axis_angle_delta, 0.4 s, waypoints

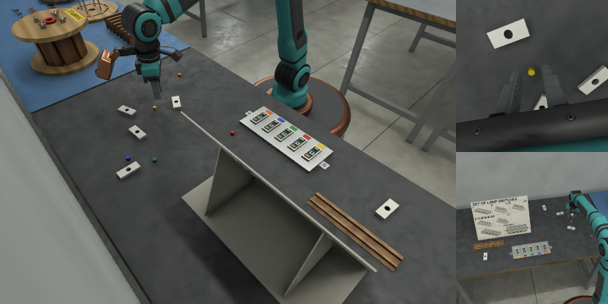R 765 100 75, -1 0 -100, 43 90 0, 28. Base. Camera 987 883 636, -35 -57 -74, -84 54 -1

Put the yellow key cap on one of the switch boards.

position: 1.9 -1.8 -2.5; rotation: -0.01 -0.15 0.99 4.3
